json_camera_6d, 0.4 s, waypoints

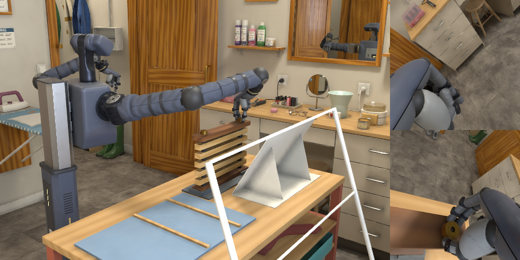R 199 -52 1834, 0 96 27, -47 -24 85, 22, tips 16 28 124, 24 65 125, 6 65 125, -10 40 65, -21 39 58. L -461 -233 2435, 2 96 28, -78 19 -59, 0, tips 21 -44 80, 17 -47 124, 6 -44 74, -10 -40 66, -22 -39 60. Base. Camera 687, 0 -97 -26
{"right": {"position": [0.199, -0.052, 1.834], "rotation": [-0.885, 0.126, -0.448, -0.466, -0.237, 0.853], "gripper": 0.022, "thumb": [0.016, 0.028, 0.124], "index": [0.024, 0.065, 0.125], "middle": [0.006, 0.065, 0.125], "ring": [-0.010, 0.040, 0.065], "little": [-0.021, 0.039, 0.058]}, "left": {"position": [-0.461, -0.233, 2.435], "rotation": [0.622, 0.204, -0.756, -0.782, 0.191, -0.593], "gripper": 0.000, "thumb": [0.021, -0.044, 0.080], "index": [0.017, -0.047, 0.124], "middle": [0.006, -0.044, 0.074], "ring": [-0.010, -0.040, 0.066], "little": [-0.022, -0.039, 0.060]}, "base": [0.000, 0.000, 0.000]}

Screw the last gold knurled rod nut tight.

{"right": {"position": [0.199, -0.052, 1.833], "rotation": [-1.000, -0.002, 0.018, 0.018, -0.264, 0.964], "gripper": 0.007, "thumb": [0.016, 0.038, 0.122], "index": [0.023, 0.061, 0.124], "middle": [0.006, 0.061, 0.124], "ring": [-0.010, 0.040, 0.062], "little": [-0.020, 0.040, 0.055]}, "left": {"position": [-0.461, -0.233, 2.434], "rotation": [0.622, 0.208, -0.755, -0.783, 0.192, -0.592], "gripper": 0.000, "thumb": [0.021, -0.044, 0.080], "index": [0.017, -0.048, 0.124], "middle": [0.006, -0.043, 0.075], "ring": [-0.010, -0.040, 0.067], "little": [-0.022, -0.039, 0.060]}, "base": [0.000, 0.000, 0.001]}
